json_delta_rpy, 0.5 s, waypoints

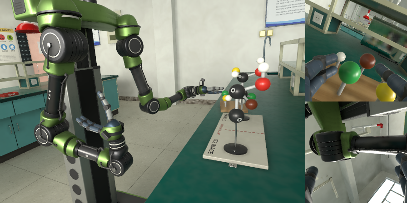R 153 -217 1023, -68 -3 73, -73 -4 -68, 126, tips 0 -75 146, 12 74 147, -12 74 147. L 527 596 942, 98 21 0, 19 -92 34, 63, tips 0 41 145, 12 -39 146, -12 -39 146. Base. Camera 660 -743 1197, -42 88 -23, 91 42 -7

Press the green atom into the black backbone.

{"right": {"position": {"x": -0.2, "y": -0.2, "z": 0.4}}, "left": {"position": {"x": 21.7, "y": 5.5, "z": -28.0}, "rotation": {"roll": -0.2, "pitch": 0.4, "yaw": 0.0}, "grip": 0.40, "thumb": {"thumb_x": 0.0, "thumb_y": -6.7, "thumb_z": 0.0}, "index": {"index_x": 0.0, "index_y": 6.5, "index_z": 0.0}, "middle": {"middle_x": 0.0, "middle_y": 6.5, "middle_z": 0.0}}, "base": {"forward": -0.1, "left": -0.2, "turn_left": 0.0}}
